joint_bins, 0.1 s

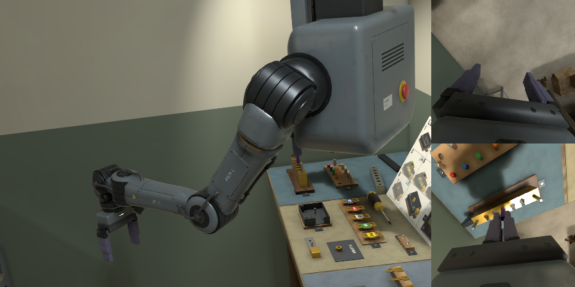R joints 25 16 38 74 -15 -104 -49, 478 -578 124, 0 0 -100, -38 93 0, 10. L joints 32 -1 0 65 -7 -98 8, 609 221 94, 0 0 -100, 0 100 0, 94. Torso joints 536. Camera -462 1088 777, 60 -75 -29, -80 -59 -12

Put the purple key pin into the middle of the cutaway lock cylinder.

127 128 127 128 128 129 129 0 128 128 128 128 128 128 128 255 128
